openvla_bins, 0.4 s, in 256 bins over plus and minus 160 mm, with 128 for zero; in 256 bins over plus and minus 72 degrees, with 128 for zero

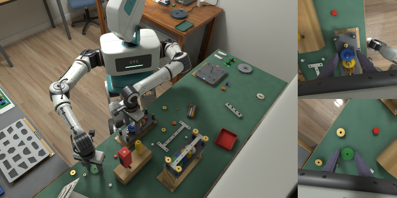R -264 341 1041, -2 65 76, 97 19 -14, 49. L -86 149 1120, -2 65 76, -73 -53 44, 64. Base. Camera 1029, 2 -65 -76

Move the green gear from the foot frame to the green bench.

128 128 128 128 128 128 128 128 128 128 128 128 128 47 128 128 128
